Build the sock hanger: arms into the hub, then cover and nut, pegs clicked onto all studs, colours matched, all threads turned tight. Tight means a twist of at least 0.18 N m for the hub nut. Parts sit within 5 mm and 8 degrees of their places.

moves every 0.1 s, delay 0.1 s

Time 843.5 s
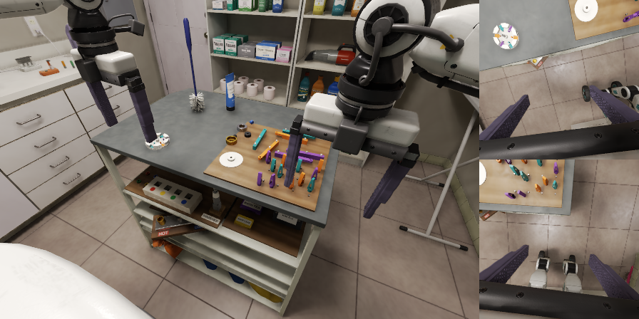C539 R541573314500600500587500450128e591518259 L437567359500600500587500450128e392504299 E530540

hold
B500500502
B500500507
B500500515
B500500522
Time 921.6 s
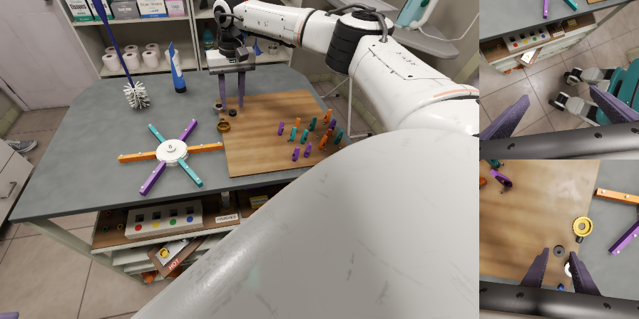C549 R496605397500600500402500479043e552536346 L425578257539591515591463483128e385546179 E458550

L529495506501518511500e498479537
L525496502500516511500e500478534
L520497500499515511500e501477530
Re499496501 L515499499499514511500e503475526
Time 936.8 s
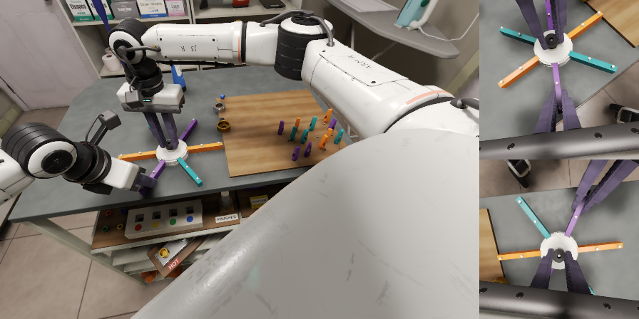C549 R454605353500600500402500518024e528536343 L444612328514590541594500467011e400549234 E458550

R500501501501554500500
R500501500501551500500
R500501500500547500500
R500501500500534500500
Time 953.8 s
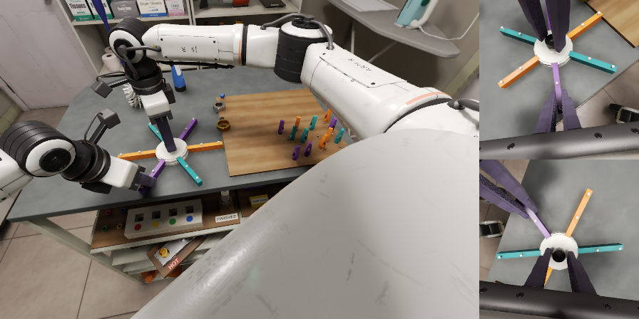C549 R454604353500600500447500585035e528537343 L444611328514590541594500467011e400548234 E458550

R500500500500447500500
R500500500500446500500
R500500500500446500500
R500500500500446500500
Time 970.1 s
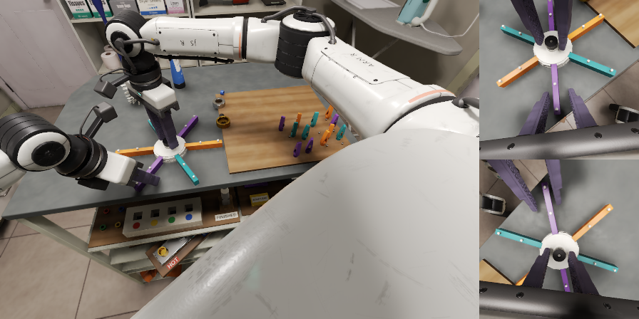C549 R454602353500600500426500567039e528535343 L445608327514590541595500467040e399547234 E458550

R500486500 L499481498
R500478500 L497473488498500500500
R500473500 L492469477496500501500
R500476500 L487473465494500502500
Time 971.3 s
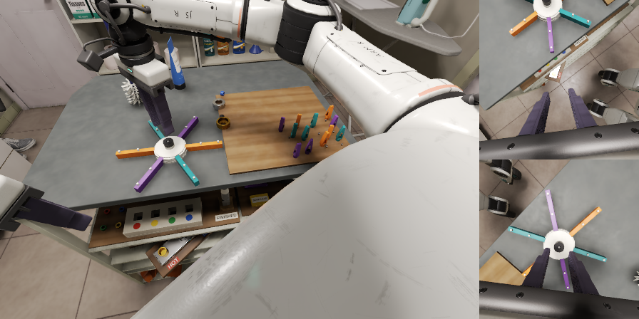C549 R454589353500600500426500567039e528529343 L431582287507598519594500467040e387530212 E458550

L484482453491500503500
L484482454491500502500
L485483456491500502500
L488486465493500502500
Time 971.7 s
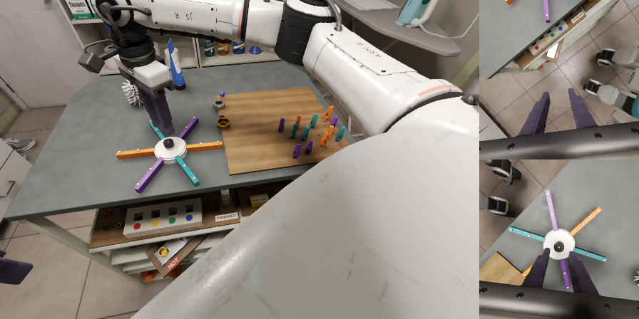C549 R454590353500600500426500567039e528530343 L424575267502600507594500467040e384526200 E458550

L492490476495500501500e501489484
L496495488e502490491
hold
hold
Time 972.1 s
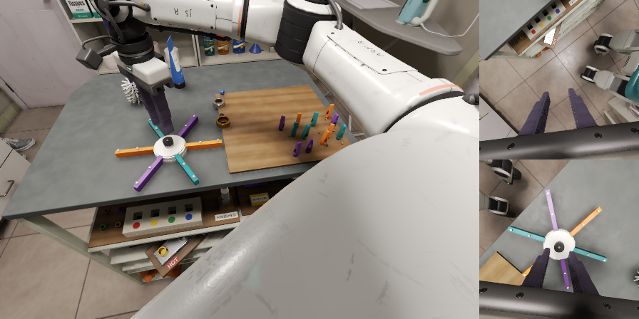C549 R454588353500600500426500567039e528529343 L420568256501600501594500467040e384520192 E458550

hold
B501500501
B505500511
L500500500 B511500529
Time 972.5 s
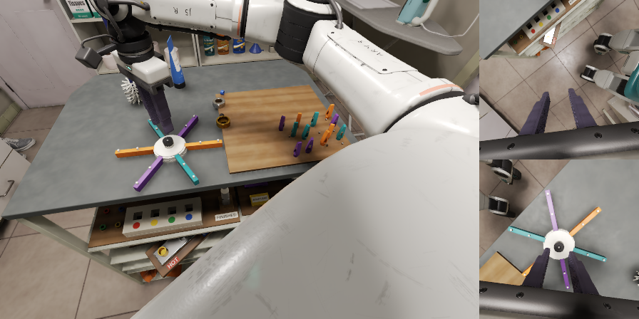C549 R454588353500600500426500567039e528529343 L420568256501600500594500467040e384520192 E458550

R498501500 L498500499500500500500 B517501544
R497501499 B519501549
B516501542
R501499500 L501500500 B510500526
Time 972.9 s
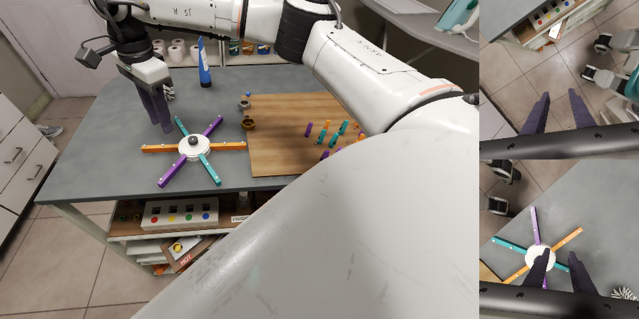C549 R454588353500600500426500567039e528529343 L420568255500600500594500467040e384520192 E458550

hold
R502499501 L502500501
R502500500
L500500500
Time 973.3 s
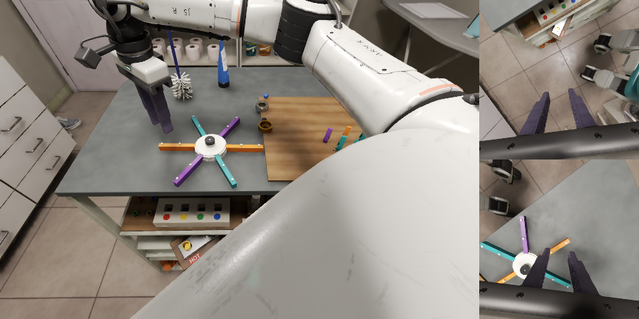C549 R454588353500600500426500568039e527529343 L420568256500600500594500467040e384520192 E458550

hold
hold
hold
R510500499500495500488
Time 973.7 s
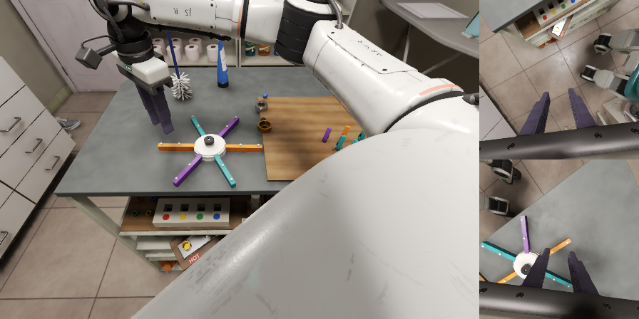C549 R454588353500600500426500567039e528529343 L420568256500600500594500467040e384520192 E458550

R521500498500488500500
R535501497500481500500
R545501496500476500500
R550501495499474500500
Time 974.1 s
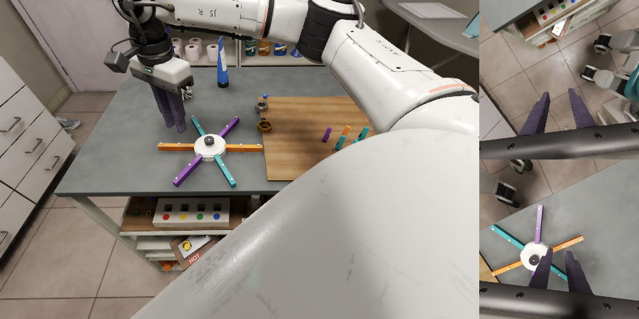C549 R465588352500600501413499550027e537529345 L420568256500600500594500467040e384520192 E458550

R551501495499473499500
R551501495500472499500
R551501495500472499500
R551501495499473499500
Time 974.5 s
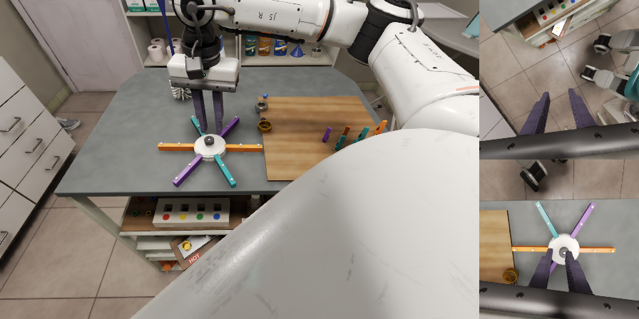C549 R488588350499600501400499510027e560531346 L420568256501600500594500467040e384520192 E458550

R551501495499473499500
R551501495499472499500
R551501495499472499500
R550501495500473500500
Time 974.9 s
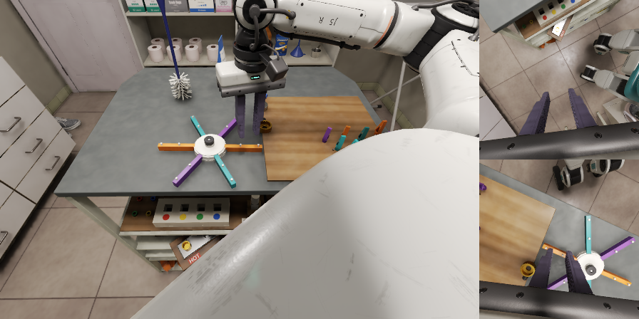C549 R511589348500600500405500468027e582532340 L420568256501600500594500467040e384520192 E458550

R550500495500473500500
R551500495500472499500
R551501496500472499500
R551501496499472499500
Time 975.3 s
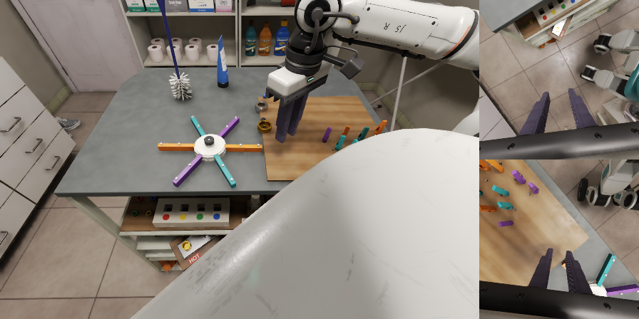C549 R533589345499600501427500432027e602532326 L420568256501600500594500467040e384520192 E458550

R550501495499472499500
R550501495500472499500
R551501495500472499500
R551501495500472500500
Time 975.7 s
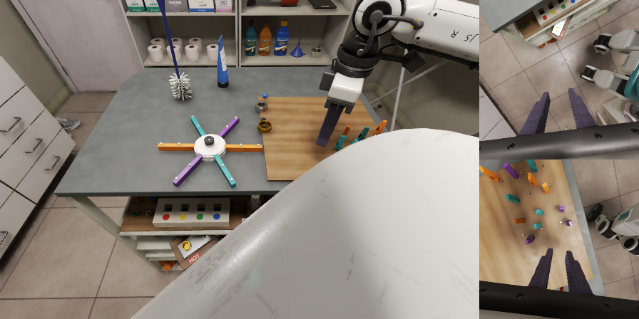C549 R556590343500600500461500408027e618531306 L420568256501600500594500467040e384520192 E458550

R550501496500472500500
R550502496500473499500
R548504496500474499500
R539512496500478499500
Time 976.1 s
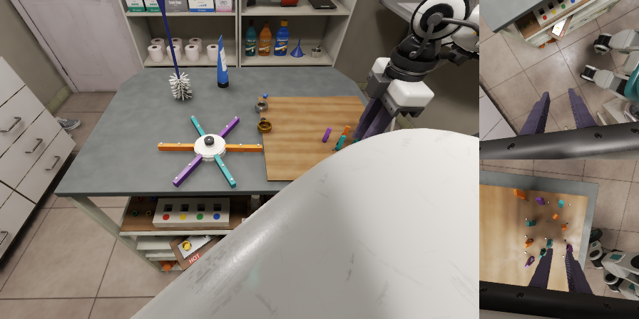C549 R578590341499600500501500400027e626530286 L420568256501600500594500467040e384520192 E458550

R528521497500484499500
R516523499500491499500
R506520500500496499500
R502512500
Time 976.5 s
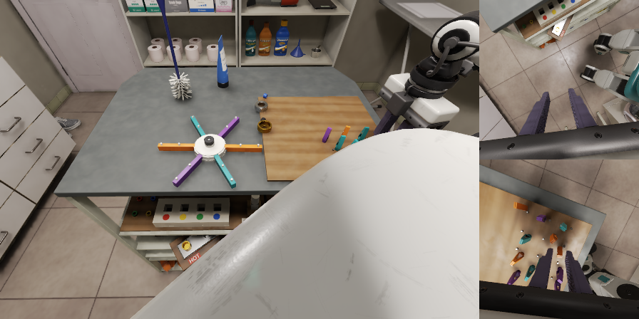C549 R588599340500600500522500402027e627529276 L420568256500600500594500467040e384520192 E458550

hold
R500499500500500500500
hold
R500500500500500500473
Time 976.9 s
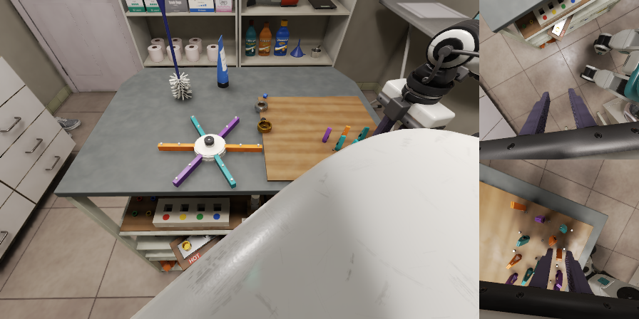C549 R589601340500600500523500403027e627529276 L420568256500600500594500467040e384520192 E458550

hold
hold
hold
hold
hold
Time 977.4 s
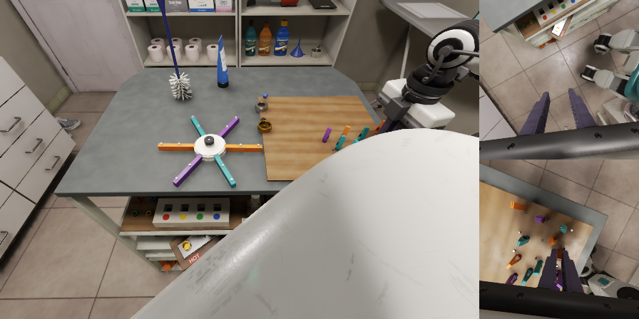C549 R589601340500600500523500403010e627529276 L420568256500600500594500467040e384520192 E458550

R499498500
R499490500
R497481501500501500500
R481479503500503500500
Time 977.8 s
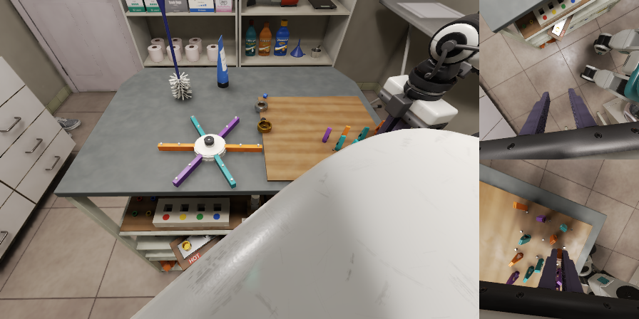C549 R588598340500600500522500403010e627529276 L420568256500600500594500467040e384520192 E458550

R462483506500504500500
R451490508499504500500
R449496509499505500500
R448499509500506501500
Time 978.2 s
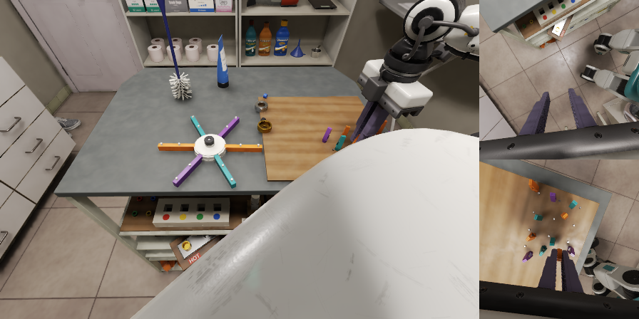C549 R572591343501600500516499401010e625528288 L420568256500600500594500467040e384520192 E458550

R448500508501506501500
R448499508501506501500
R448499508500506501500
R448499509500506501500
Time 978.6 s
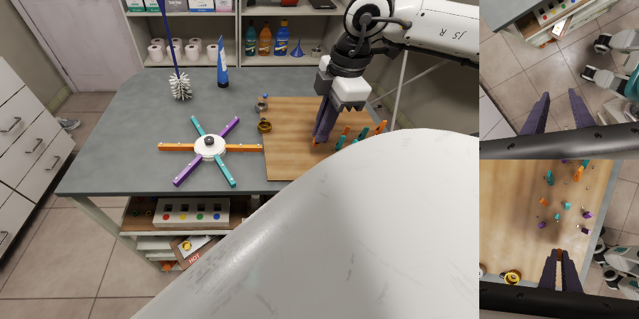C549 R548591347500600500507500400010e616529309 L420568256500600500594500467040e384520192 E458550

R449499509500506500500
R449499508500505500500e460504538
R451499508501505501500e461499532 Le500497499
R461500506501504501500e468498523
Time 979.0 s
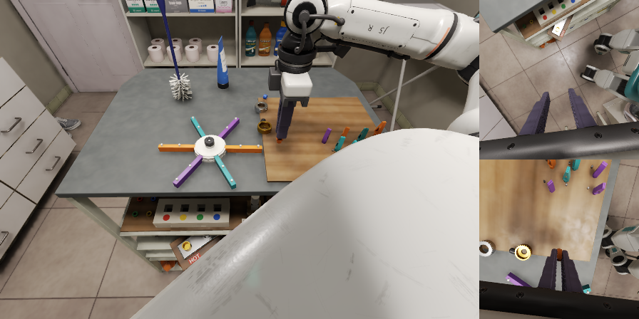C549 R526592350500600499499499400010e599534329 L420570256500600500594500467040e384521192 E458550

R474499505501503500500e477499515
R487500502 Le500503500
R496500501500501501500e498500501
R500499500
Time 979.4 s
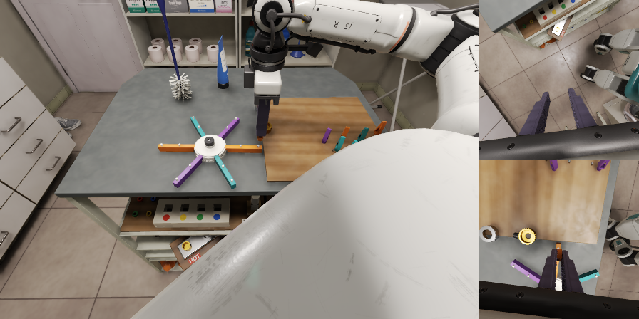C549 R516591352501600500495500400010e588532336 L420569256500600500594500467040e384520192 E458550

hold
hold
hold
R499506501500498500500
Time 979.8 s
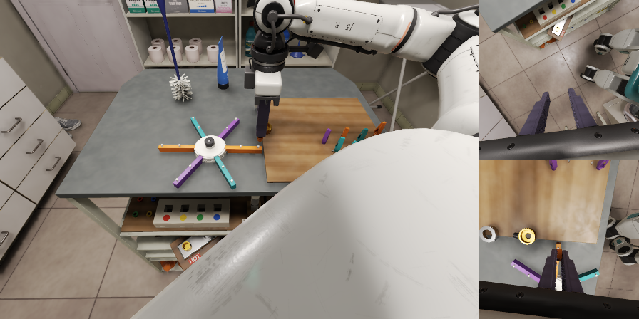C549 R516592352500600500494500400010e589533336 L420570256500600500594500467040e384521192 E458550

R498512502500496500500
R499513501
R500512501
R500512500
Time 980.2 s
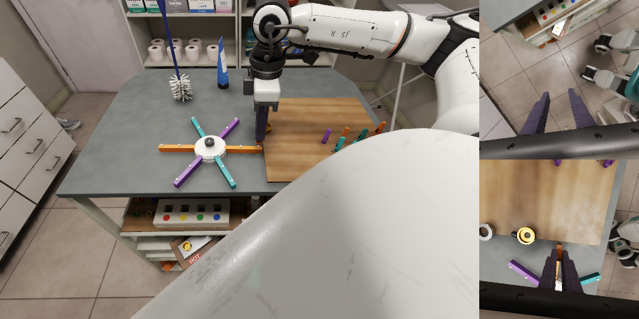C549 R515596353500600500498500400010e588534336 L420570256500600500594500467040e384521192 E458550

R500513500
R500515500
R500519500
R500519500
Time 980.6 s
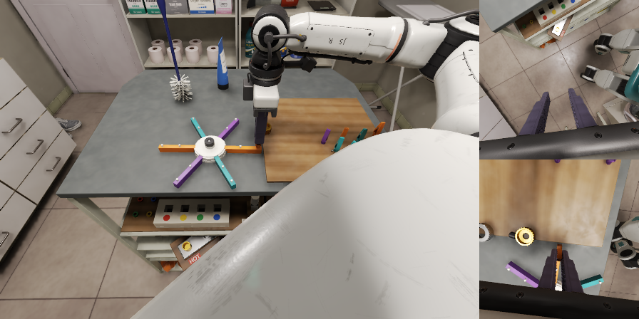C549 R515599354500600501498501400010e588535337 L420570256500600500594500467040e384521193 E458550

hold
hold
hold
R500508500
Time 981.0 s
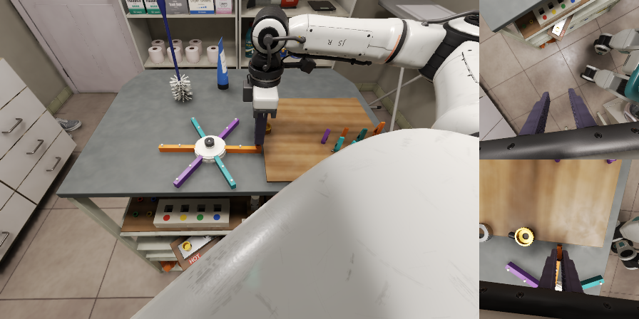C549 R515600354500600501498501400010e588535337 L420570256500600500594500467040e384521193 E458550

R500502500499500500514
R500500500
hold
hold
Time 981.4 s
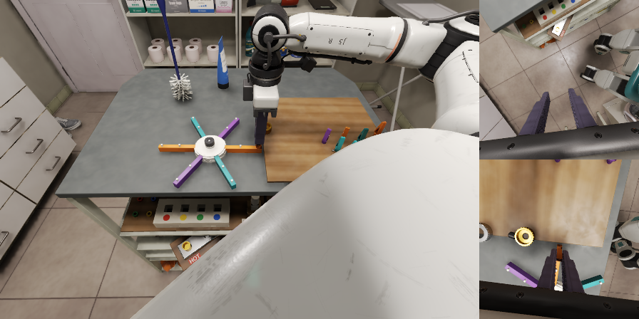C549 R515599353500600500498500400022e588535336 L420569256500600500594500467040e384521192 E458550

R500498500
R500490500
R502480500500499500503
R509473501500495500500
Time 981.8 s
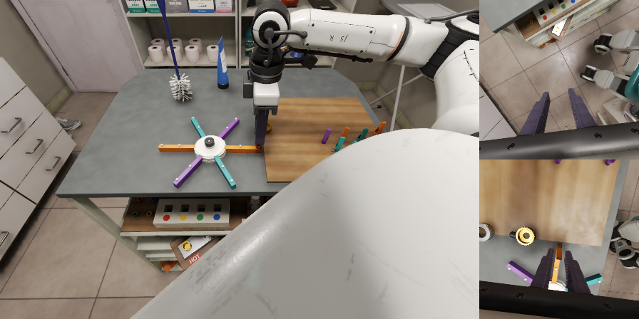C549 R515597353500600500498500400027e589534336 L420569256500600500594500467040e384521192 E458550

R518471503500490500500
R533482505500483500500
R545496507500477500500
R550503507499474499500
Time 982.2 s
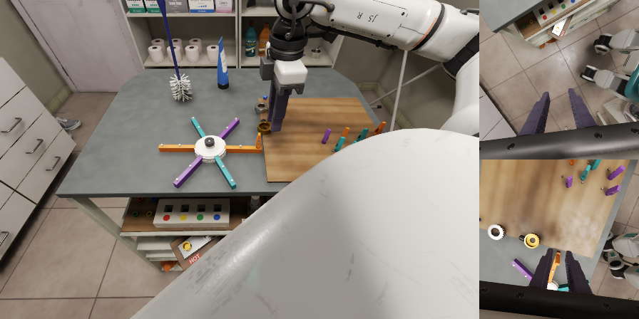C549 R527587354500600500518501402027e595532332 L420570256500600500594500467040e384521192 E458550

R550504508500474499500
R550503508500474500500
R550504508500473500500
R547507507500475499500e521500473
